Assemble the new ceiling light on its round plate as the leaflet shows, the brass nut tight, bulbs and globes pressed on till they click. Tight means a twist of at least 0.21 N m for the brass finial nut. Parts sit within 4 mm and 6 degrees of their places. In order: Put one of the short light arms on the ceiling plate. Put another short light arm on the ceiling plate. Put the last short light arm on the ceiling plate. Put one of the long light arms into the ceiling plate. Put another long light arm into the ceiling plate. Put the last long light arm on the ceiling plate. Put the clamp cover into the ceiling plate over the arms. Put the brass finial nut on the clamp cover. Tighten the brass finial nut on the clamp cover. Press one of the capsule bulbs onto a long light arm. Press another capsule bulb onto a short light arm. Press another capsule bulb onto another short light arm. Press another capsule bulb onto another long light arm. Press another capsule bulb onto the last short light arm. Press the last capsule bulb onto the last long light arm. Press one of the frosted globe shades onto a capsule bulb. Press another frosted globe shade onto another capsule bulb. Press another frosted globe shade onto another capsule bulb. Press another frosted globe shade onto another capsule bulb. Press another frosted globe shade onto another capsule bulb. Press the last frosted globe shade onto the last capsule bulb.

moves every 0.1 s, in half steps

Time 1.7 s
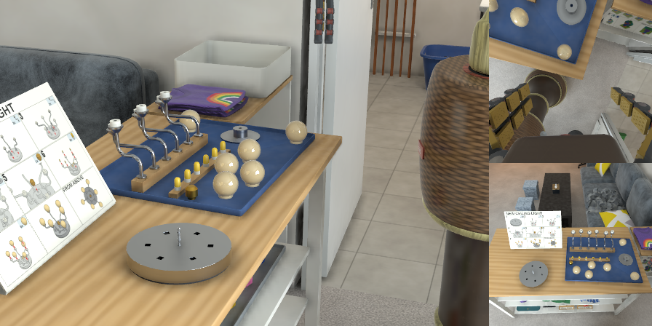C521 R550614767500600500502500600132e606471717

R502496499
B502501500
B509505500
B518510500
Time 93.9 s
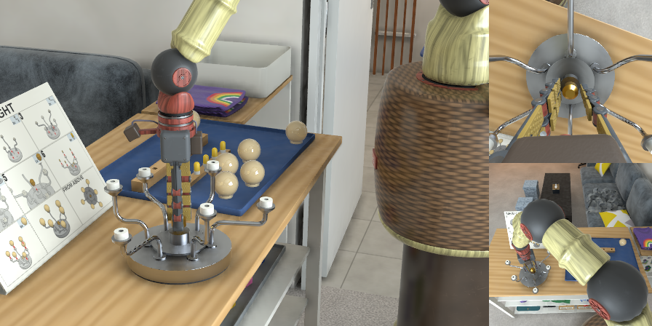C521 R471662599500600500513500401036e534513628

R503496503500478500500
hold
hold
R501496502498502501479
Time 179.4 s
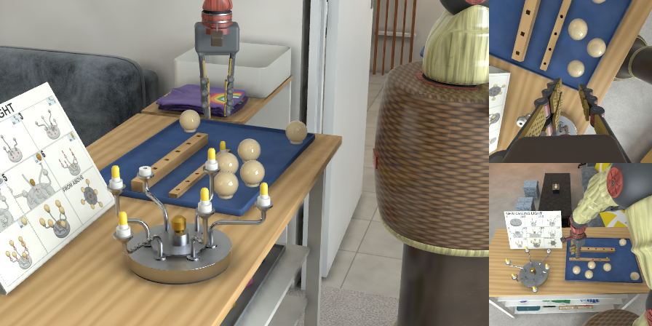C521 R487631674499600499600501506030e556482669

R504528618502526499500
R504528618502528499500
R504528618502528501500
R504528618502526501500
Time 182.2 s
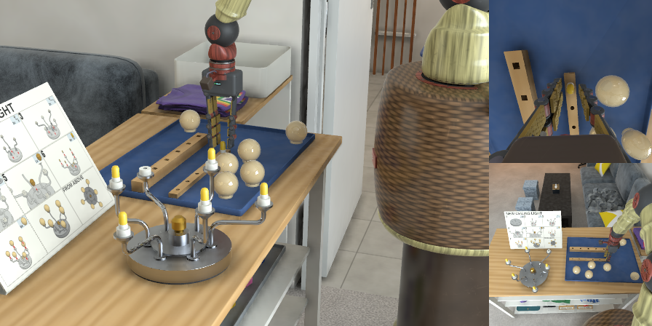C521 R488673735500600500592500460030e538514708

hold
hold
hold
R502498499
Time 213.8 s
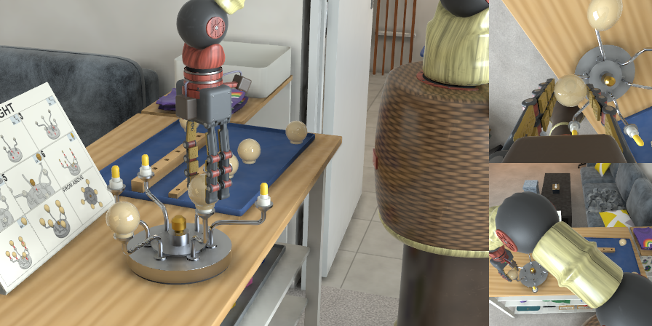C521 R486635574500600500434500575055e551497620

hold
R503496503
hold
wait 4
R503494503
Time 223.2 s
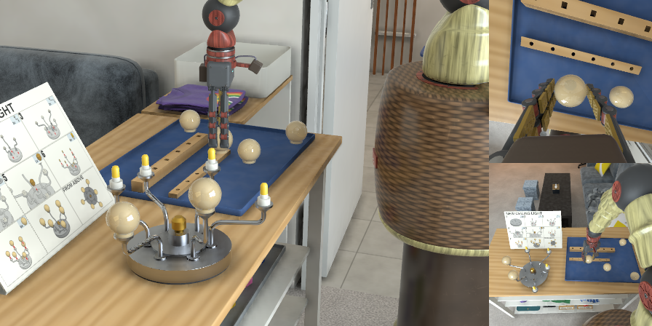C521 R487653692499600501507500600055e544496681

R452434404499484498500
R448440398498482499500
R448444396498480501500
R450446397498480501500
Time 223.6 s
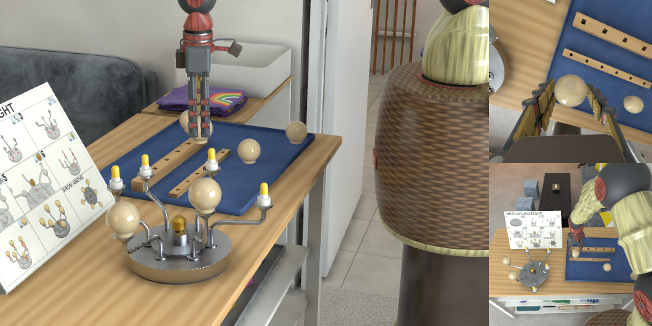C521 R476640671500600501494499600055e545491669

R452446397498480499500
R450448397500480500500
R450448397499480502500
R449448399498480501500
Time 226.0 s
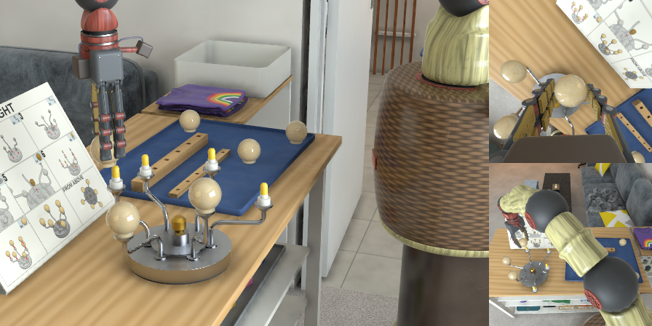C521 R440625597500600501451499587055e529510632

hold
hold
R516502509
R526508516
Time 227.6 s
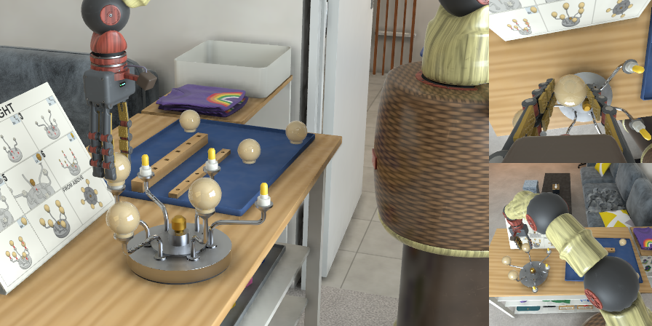C521 R443635599500600500544500590055e529512633

hold
R503496503500502500500
R503496503
hold
hold
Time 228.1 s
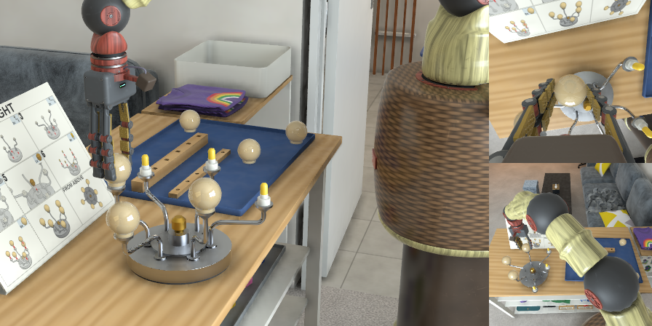C521 R443636599500600500545500589055e528513633

hold
R504494501
hold
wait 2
R503502503
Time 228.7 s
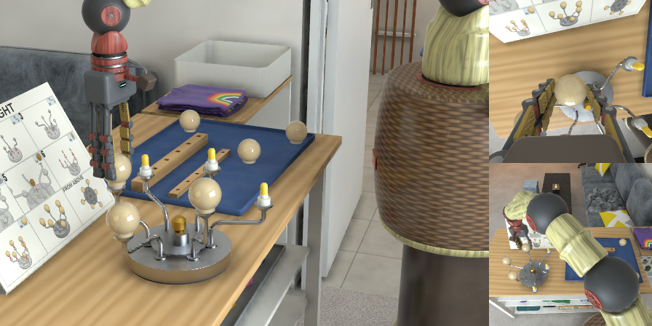C521 R443635599500600500545500589055e529513633

R503510503
R505518504
R507522504
R511530505500500500500
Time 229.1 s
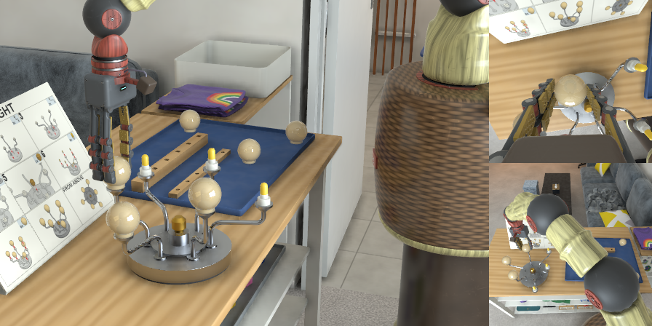C521 R443637599499600500545500589055e528514632

R511536504
R511538504
R511534504
R511520504
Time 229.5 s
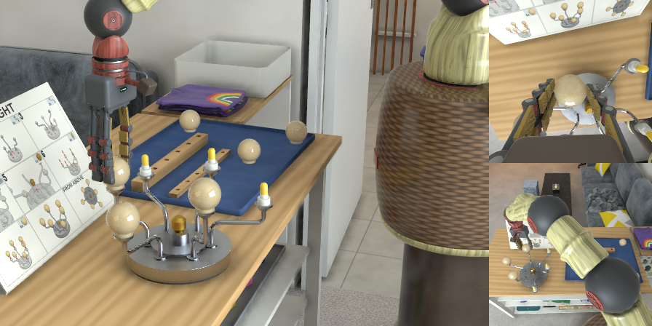C521 R442637599498600500545501589055e528515632

R511508504
R510498503
R507490504
R507488504
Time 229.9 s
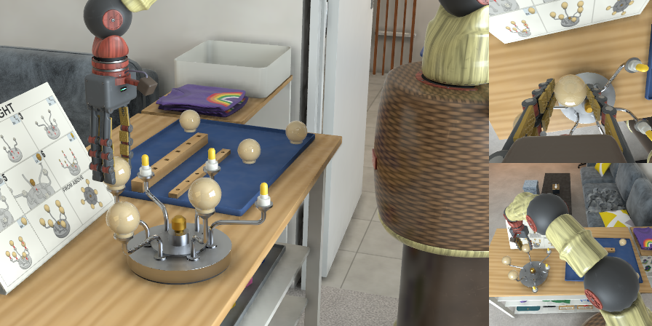C521 R443637599499600500545501589055e528513633

hold
hold
hold
hold
R503492503503500497519
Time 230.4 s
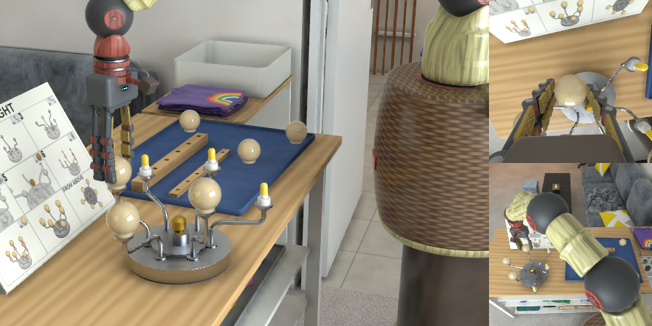C521 R443637599499600499545501589055e529512633

hold
hold
R503488503
R503466503
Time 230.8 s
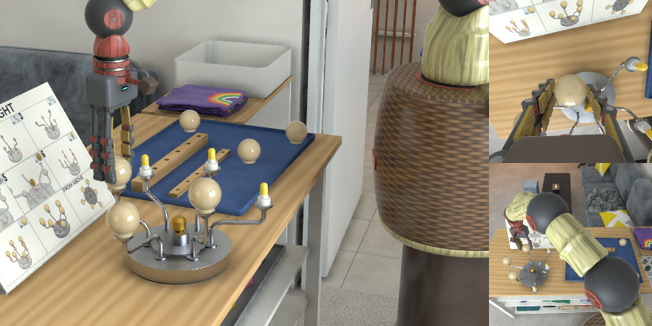C521 R443637599499600500545501589057e529512633

R503442503501500498500
R506430508
R511432518501504498500
R522452544500508500500
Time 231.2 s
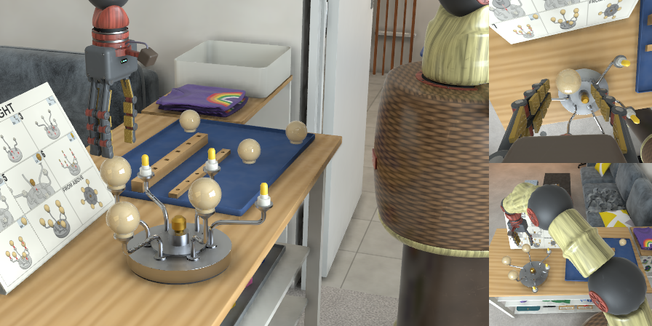C521 R444623601499600500546500589074e533505635

R537482576500510500500
R549506599501512498500
R555518607501516498500
R555526607500520500500
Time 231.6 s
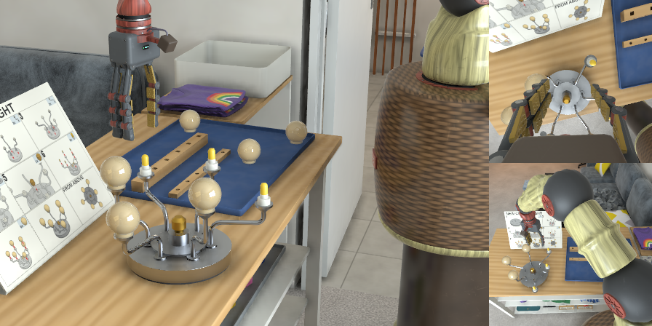C521 R453623620500600500555501584074e539496645

R555528607500520500500
R555528607502520499500
R555526609502522499500
R555526609501524498500
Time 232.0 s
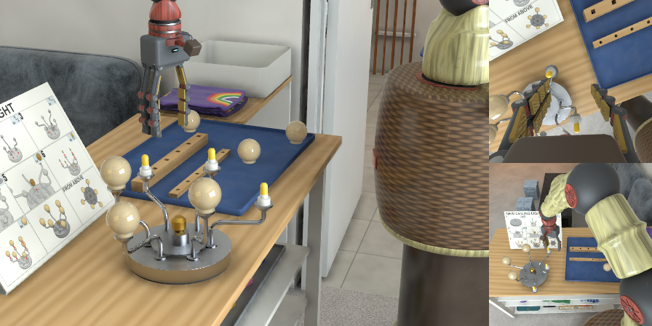C521 R465630643499600500568501574074e543491656

R556526609500526500500
R556526609502526501500
R555526609502524499500
R555526609502524499500
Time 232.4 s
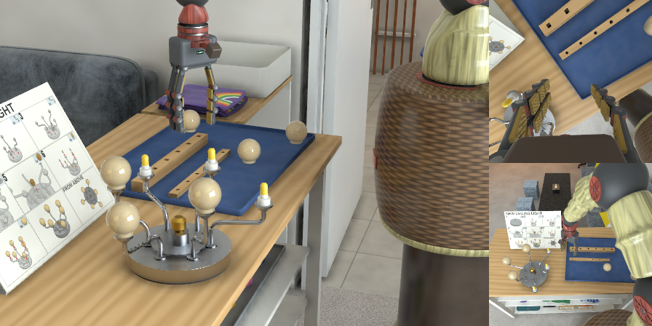C521 R476637667499600499581501559074e547489667

R555528609501524498500
R555526609500524500500
R555526609502522501500
R556526609502522499500
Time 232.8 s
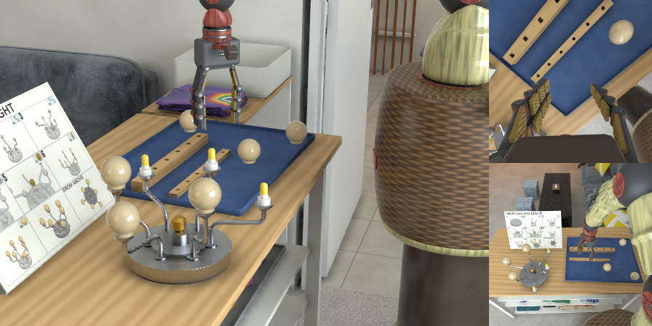C521 R488643691499600499590501544074e549489680

R555526609502522499500
R555528607502520501500
R554528604502516501500
R548530596502514499500
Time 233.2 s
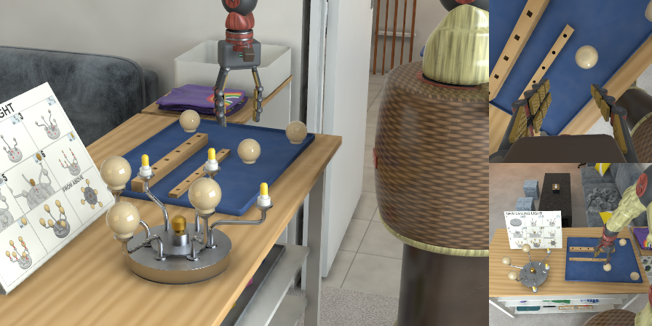C521 R499650715499600499595501530074e552492694

R538534581502510499500
R523540547502506499500
R510540516
R500522500
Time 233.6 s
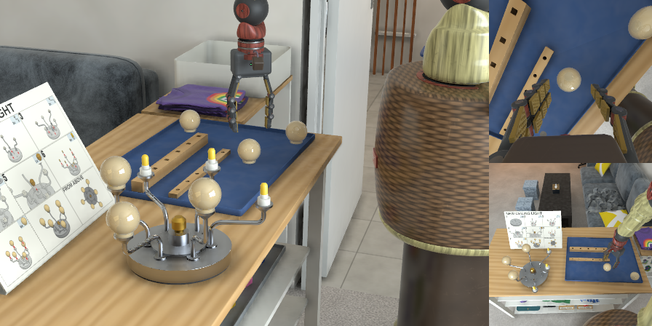C521 R505659727500600499597500524074e551498703

R499504498502500501500
hold
hold
hold
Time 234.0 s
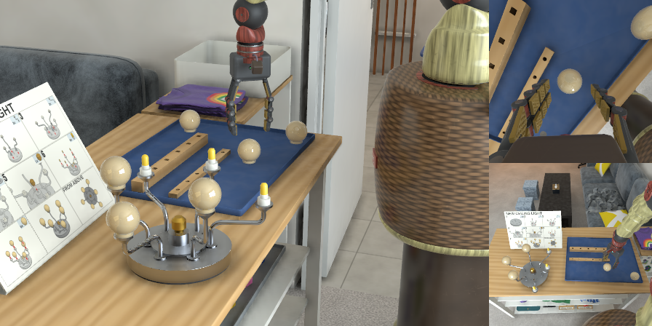C521 R505660726500600500597500524074e550499703

hold
R501498496
R500498494
hold
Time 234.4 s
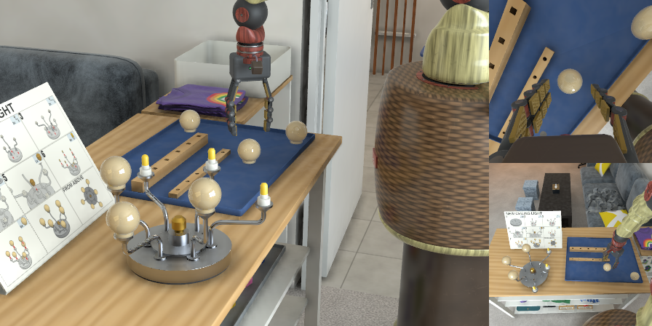C521 R504660726500600500597500524074e550499702

hold
hold
R502522499
R502550499
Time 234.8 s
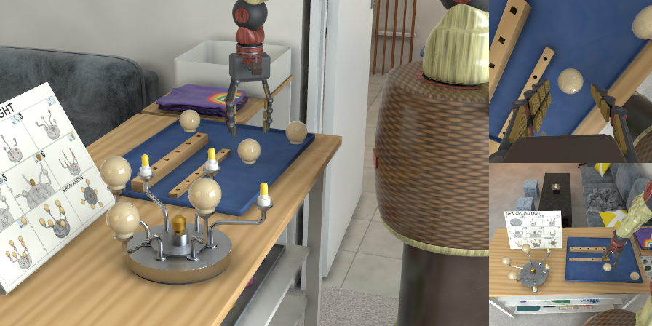C521 R504662726500600500597500524074e549500703

R501560496
R499550498
R502528499
hold
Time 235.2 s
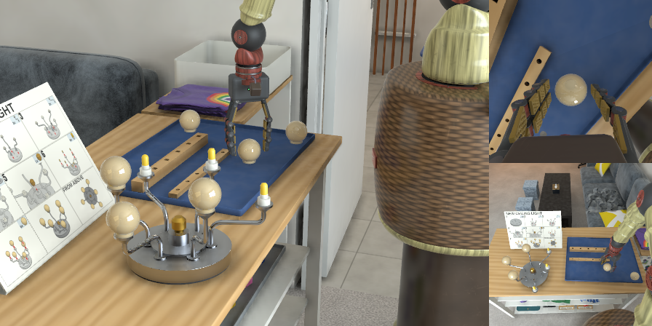C521 R504673726501600500597500524074e544509705

hold
R503496497
R501498498500500500471
R501498498
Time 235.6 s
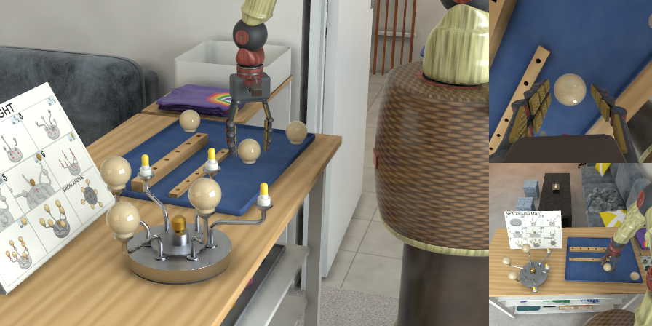C521 R504673726500600500597500524074e544509705

R502498499
hold
hold
hold
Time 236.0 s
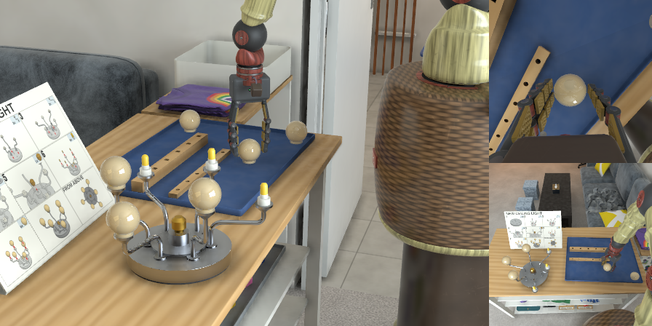C521 R504673726500600500597500524059e544509706

hold
hold
R502494499
R503474497
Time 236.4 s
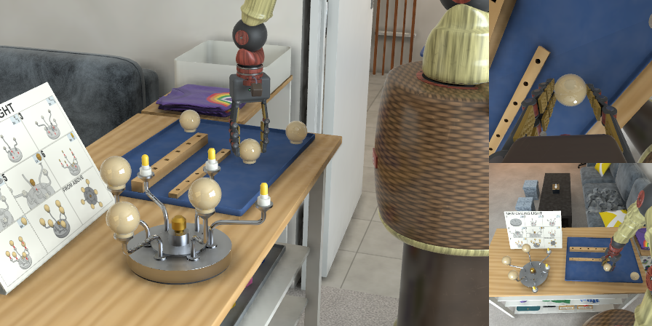C521 R505673726500600500597500524055e544509705

R502448492502498501500
R501420477502492501500
R505404457500486500500
R504408432498482499500
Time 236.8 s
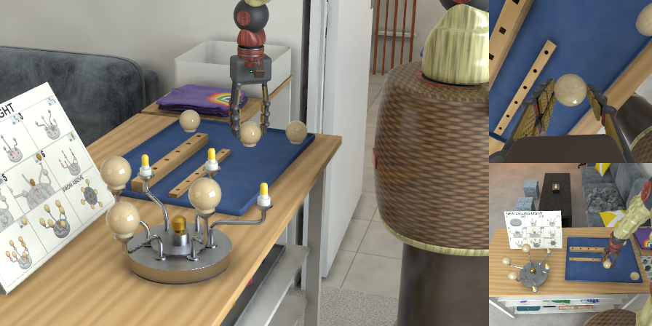C521 R505658721499600501595501530055e551496699

R504420411498478499500
R503436396499476498500
R502446390499474498500
R502456385498472499500
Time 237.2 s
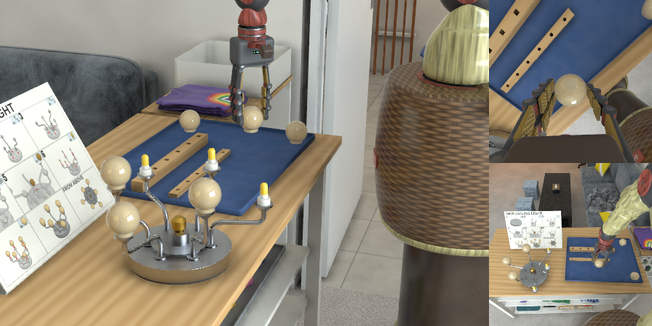C521 R505644700500600501589500546055e558485684

R504462384498472499500
R505466382496470499500
R505468382496470499500
R505468382498468499500
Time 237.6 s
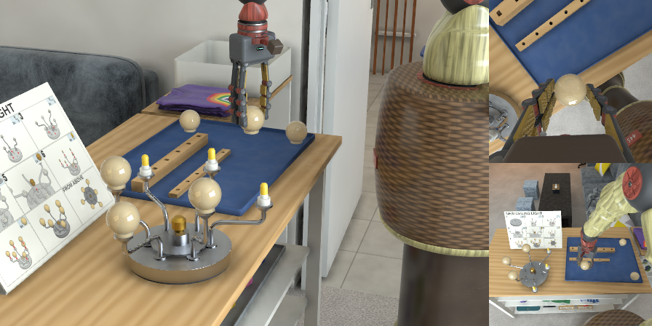C521 R506636675500600501576499565055e563479670

R505468382498468499500
R505468382496468499500
R504468384496470499500
R504468384496470499500
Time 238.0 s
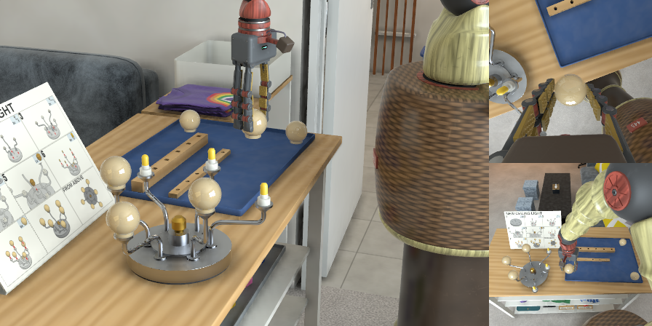C521 R506630649500600501559499581055e568476659

R504468384496470499500
R504468384498472499500
R502470384498474499500
R505478382496476499500
